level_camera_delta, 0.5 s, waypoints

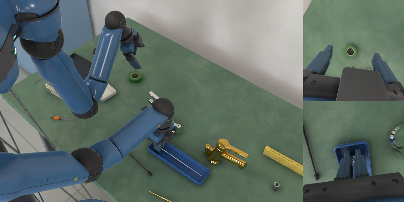R -1 1054 753, -6 100 6, 65 0 76, 11. L -77 890 1087, 32 91 26, -13 31 -94, 94. Camera 1072, -2 73 68, 100 3 0

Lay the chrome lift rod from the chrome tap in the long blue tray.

R500500500500500500518
